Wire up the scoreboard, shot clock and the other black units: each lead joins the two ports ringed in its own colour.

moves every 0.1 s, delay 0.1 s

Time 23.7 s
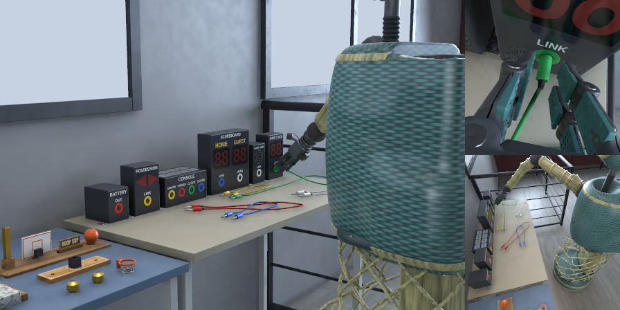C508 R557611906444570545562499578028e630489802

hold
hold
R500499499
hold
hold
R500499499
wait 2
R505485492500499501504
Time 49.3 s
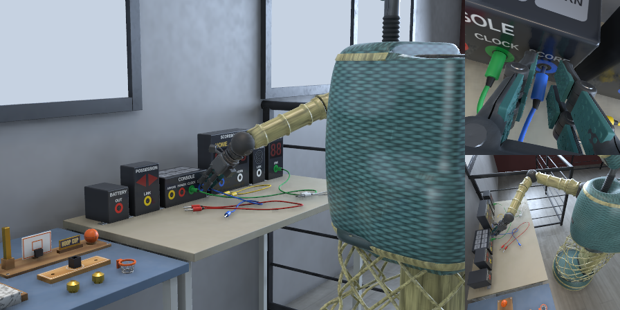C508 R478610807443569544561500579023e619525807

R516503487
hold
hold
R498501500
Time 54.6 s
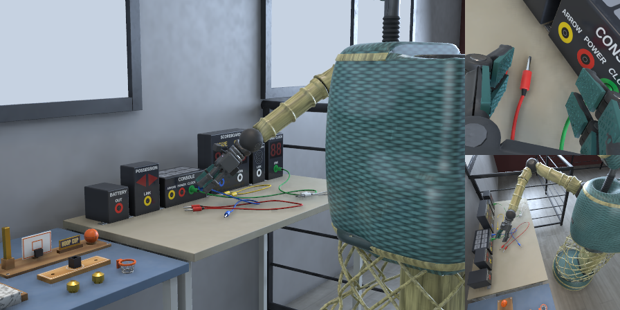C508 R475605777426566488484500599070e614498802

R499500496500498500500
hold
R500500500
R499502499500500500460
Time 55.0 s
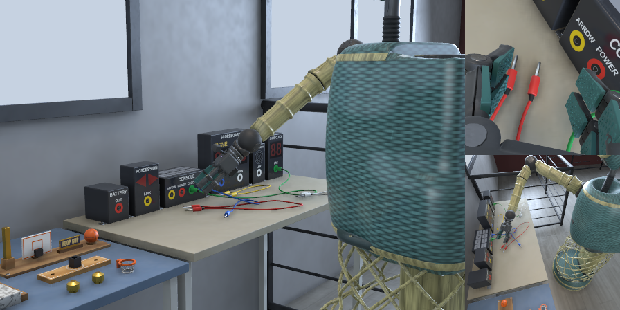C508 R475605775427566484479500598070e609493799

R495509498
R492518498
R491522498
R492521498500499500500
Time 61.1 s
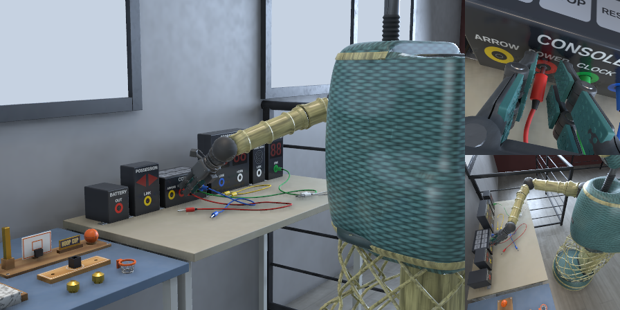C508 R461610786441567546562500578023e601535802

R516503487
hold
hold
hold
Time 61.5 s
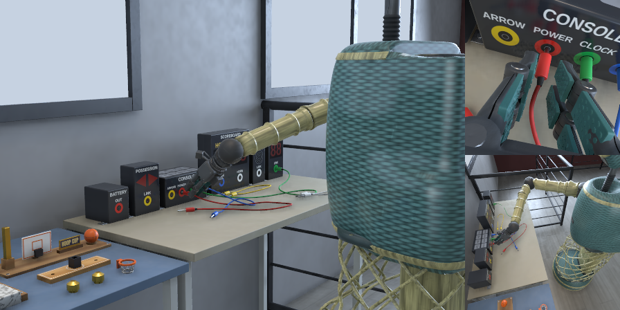C508 R466611782441566546562501578023e604536803

R500500500500500499477
hold
hold
hold
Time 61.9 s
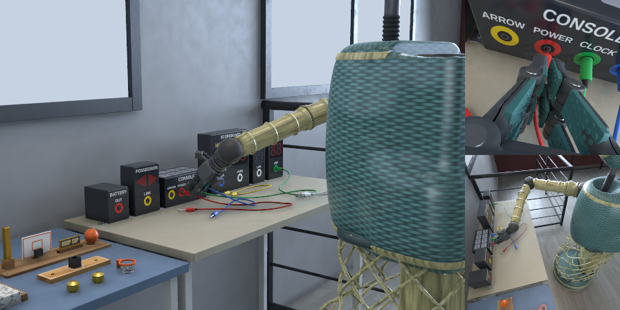C508 R466611782442567546562500578004e603536803

R497500501
R492500505
R489500508
R486499511
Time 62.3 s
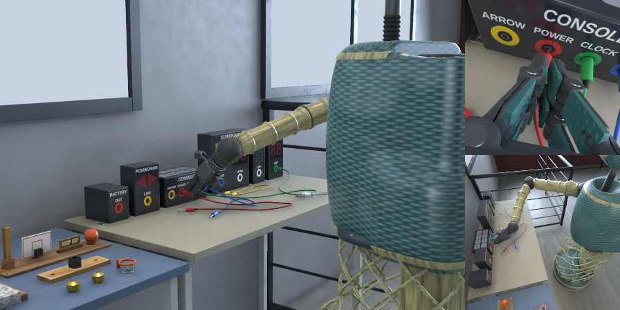C508 R466611782443568546563500578004e603535803

R486501512
R486502511e497507499
R488501510502500503500
hold
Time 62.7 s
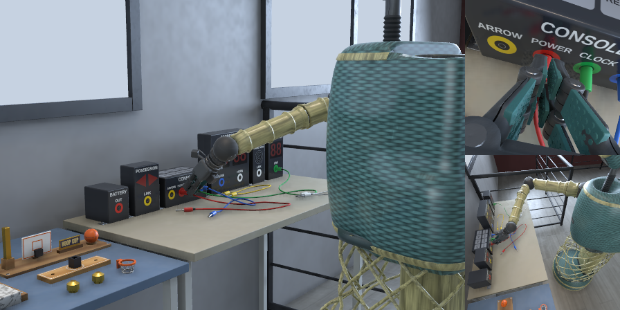C508 R463611784444569546563500578004e601535802

R491501507
R495502504
R498502502
R500502500
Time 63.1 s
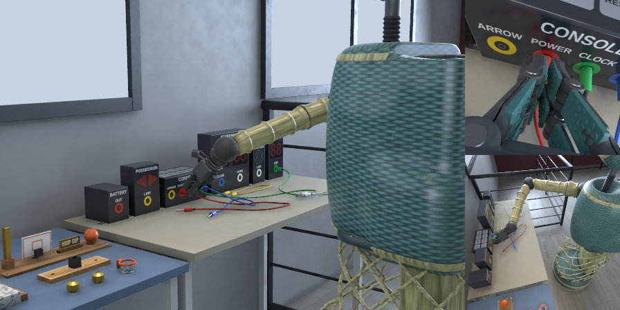C508 R463611784443567546563500578004e601536802

R501502499
hold
R500501500500500500522
R499501501
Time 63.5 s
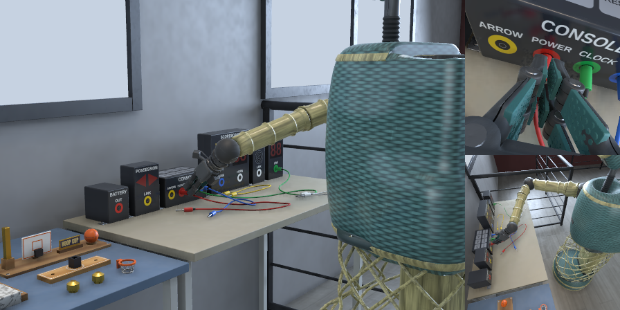C508 R464611784442566547563500578006e602537803

hold
hold
hold
R499500500
hold
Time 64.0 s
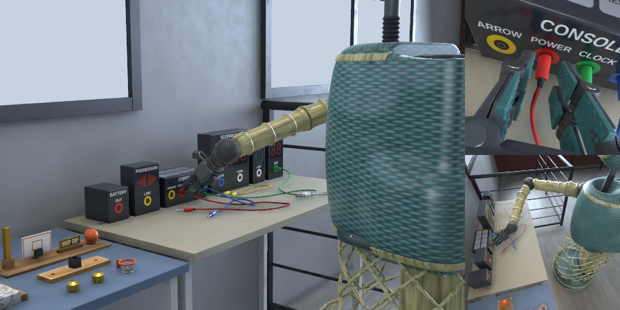C508 R464611784442566547563500578028e602537802

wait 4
R500499499
hold
R500499500
hold
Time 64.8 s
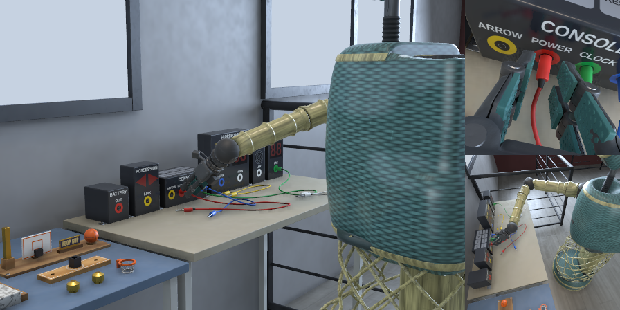C508 R463611784442566547563500578028e602537802

hold
R507489494500500500504
R512478488500498500500
R511479487500492500500
R506489489500486500538
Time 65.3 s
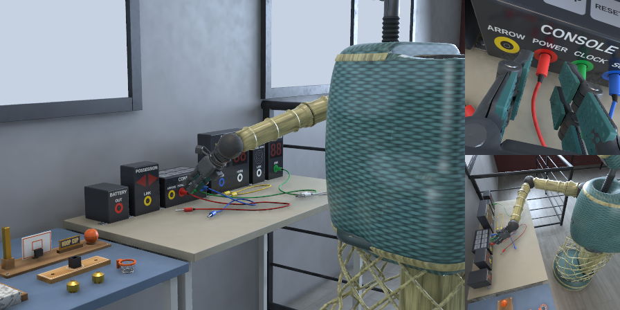C508 R467605781440566545561500580032e604534803

R503496490500483500500
R502498489500482500500
R502498488500482500500
R502499488500482500500
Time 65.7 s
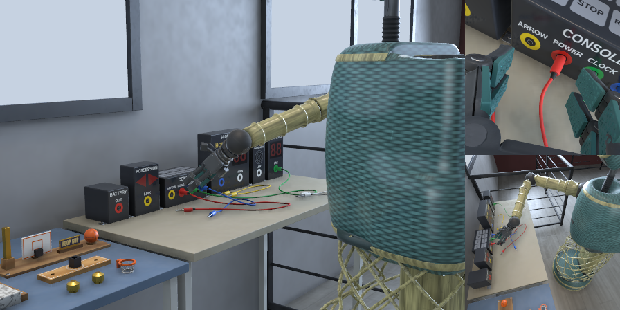C508 R468603776431566530539500592070e612530805

R501502489499482500500
R500502489499482500500
R501502488500481500500
R501502487500481499500
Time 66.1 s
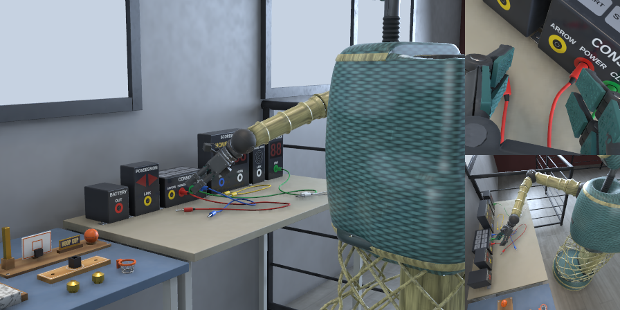C508 R469604771426566510513500599070e616525806

R500502488500482499500
R500502488500483500500
R501503487499485500500e486469493
R501502489499488500500
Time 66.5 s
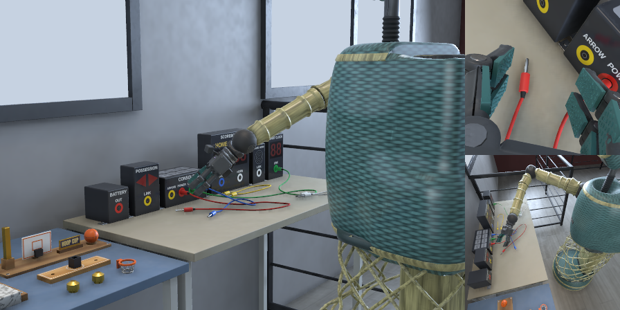C508 R469605766426566491487500599070e614514805

R501501493500493500500
hold
hold
hold
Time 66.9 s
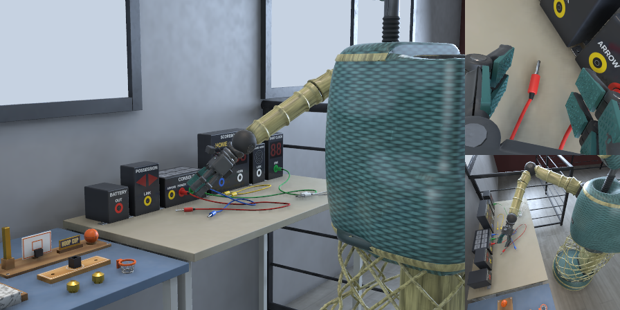C508 R470605764427566484479500598070e611506803

R494509497500499499460
R489518496500498499500
R488523496
R491522498500499500500
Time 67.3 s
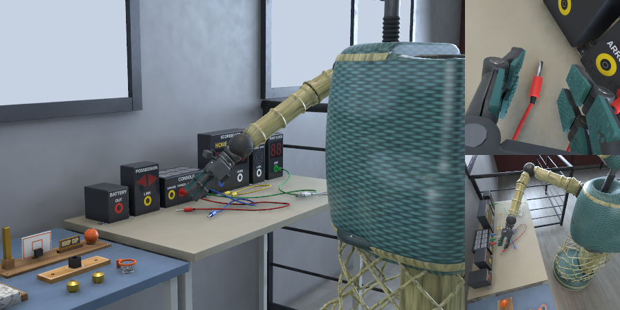C508 R466612762428567483477500597029e605508802

R495519499
R496516499
R498511499
R499505500
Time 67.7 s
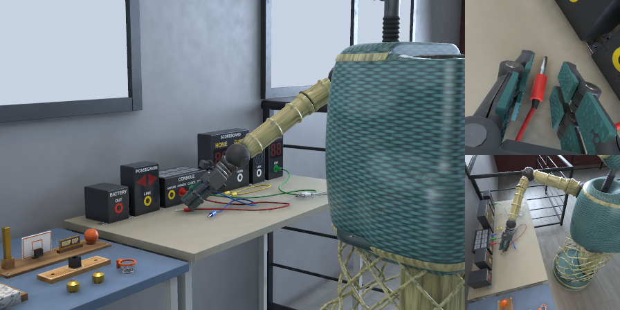C508 R464618762428567482476500597030e602514802

hold
hold
R500501500500500500470
hold
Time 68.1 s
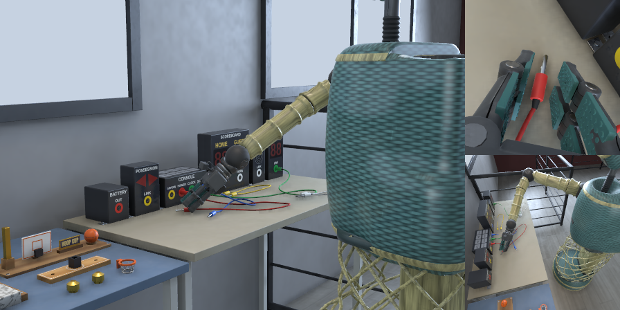C508 R464619762428567482476500597030e602516802

hold
hold
R500500499
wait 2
R500486493500505500500
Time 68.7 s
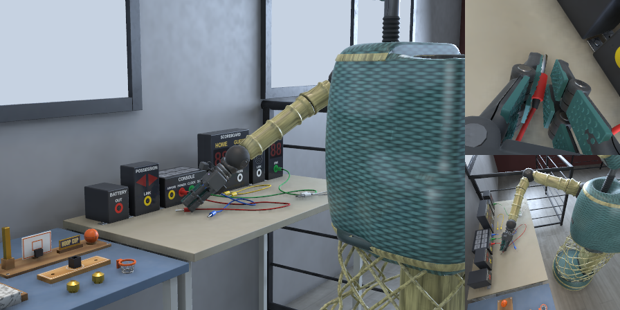C508 R464619762428567482476500597014e603516802

R499471485500509500500
R499463476500512501500
R498464467500514501500
R498470460500515501500
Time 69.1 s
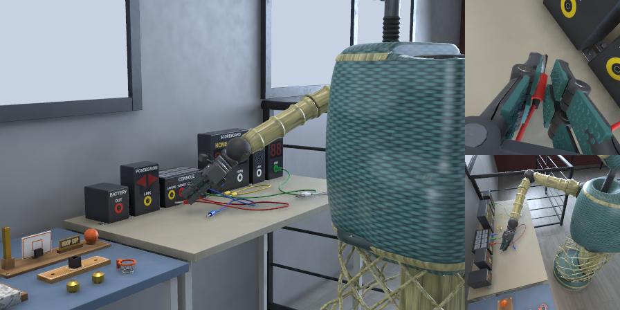C508 R464609756426567490487500599014e608523804

R498475456500515501500
R498481452501514501500
R497486450501514500500
R493489450500515500500
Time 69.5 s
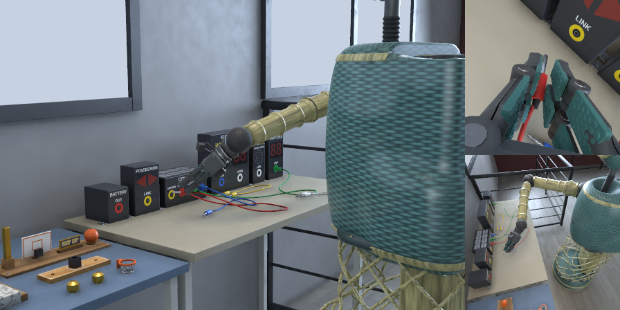C508 R464598738425566507509500600014e601531802

R487493452500515500500
R474498460500514500500
R463503468500514500500
R456508480501515500500
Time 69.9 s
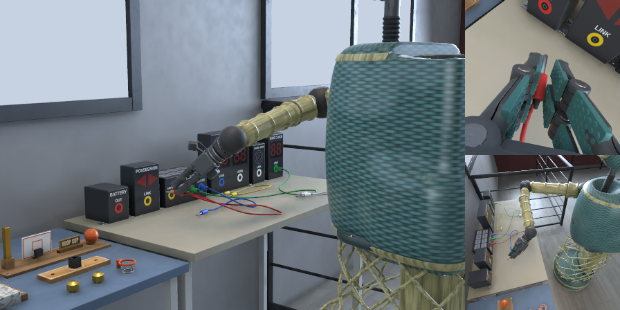C508 R456595717429566525533500594014e572536789

R453513491501515500500e450519465
R452516500500514501500e458519467
R455519506500513501500e464516469
R464518509501511501500e473513475
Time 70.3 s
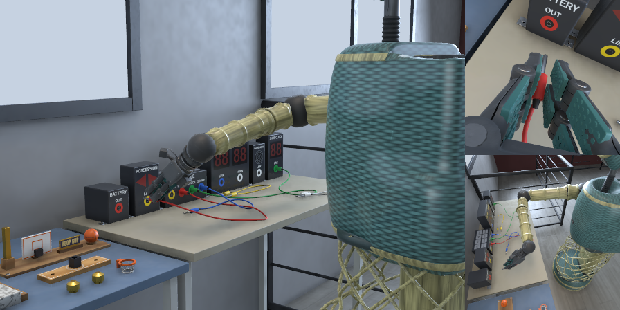C508 R439600713435566538551500586014e557541777

R474515509501508500500e482511482
R486509507
R496503504500501500500
hold
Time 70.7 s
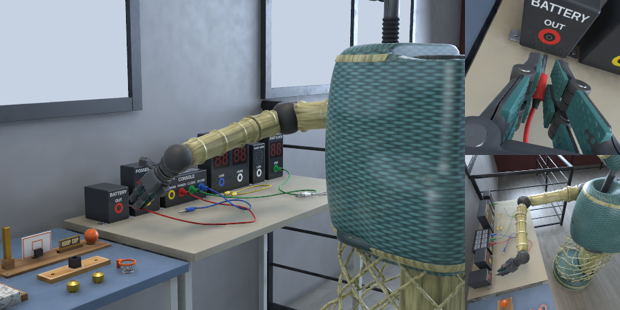C508 R427606716440565547561499579014e549546769

hold
hold
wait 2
R499501501
R494505505
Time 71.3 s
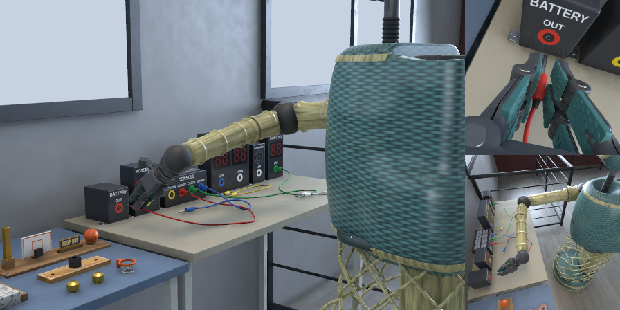C508 R427606717440565546561499579014e549546769

R488509509
R486509511500501500500
R486506510
R489503509
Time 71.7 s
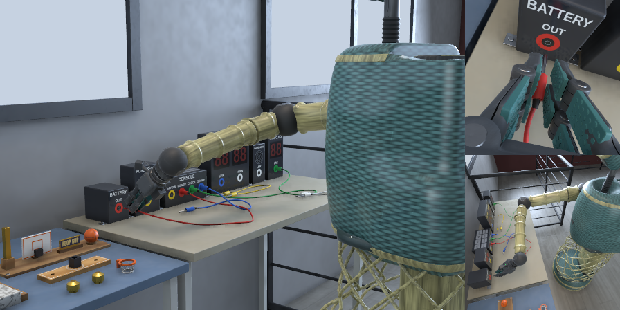C508 R423609720441566547561499579014e548547768

R491501507
R491500507
R491499507
R491499508
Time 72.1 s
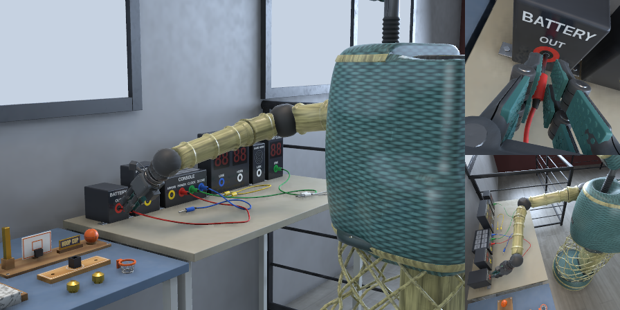C508 R418610724441566547562499579014e546548766

R491500507
R493500506500500501500
R496500503
R499500501
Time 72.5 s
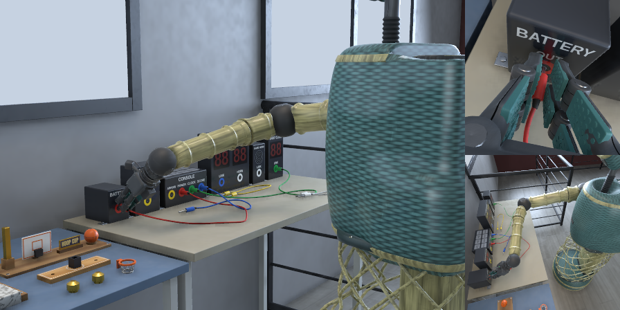C508 R415610726441566547562499579014e546548766

R501500499
hold
hold
R501500499500500500510
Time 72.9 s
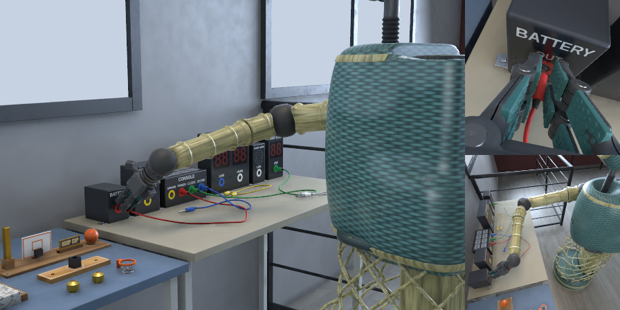C508 R415610726440565547562500579014e546548766

R501500499500500500509
hold
R500499500
R501500499
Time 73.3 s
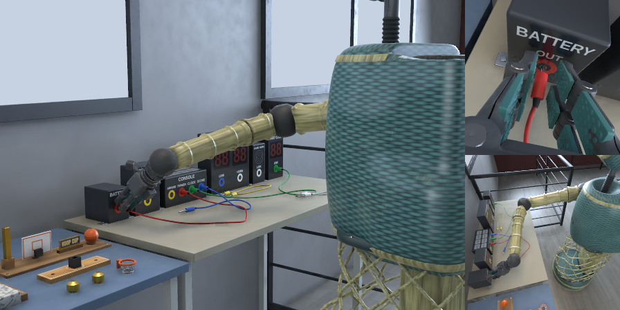C508 R415610726440565547561500579023e546548766

R509502492
R516504486
R512503491
R503501498
